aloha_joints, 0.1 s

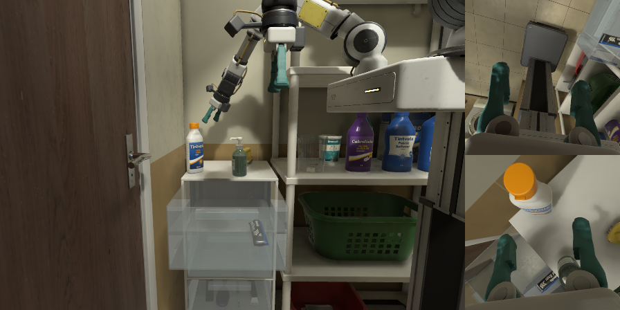R joints 17 48 -21 94 61 14 -56, 524 -484 448, 46 -30 -84, -48 -87 5, 66. L joints -18 4 -2 133 1 42 16, 341 95 525, 0 0 -100, 0 -100 0, 72. Torso joints 874. Camera 418 594 471, 2 -99 -16, -100 -2 0
[-0.321, 0.073, -0.037, 2.327, 0.009, 0.741, 0.275, 1.00, 0.302, 0.829, -0.366, 1.636, 1.072, 0.239, -0.978, 0.92, 0.874]

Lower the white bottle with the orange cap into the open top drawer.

[-0.321, 0.069, -0.037, 2.330, 0.008, 0.742, 0.277, 1.00, 0.369, 0.880, -0.234, 1.544, 1.231, 0.080, -1.064, 0.88, 0.874]
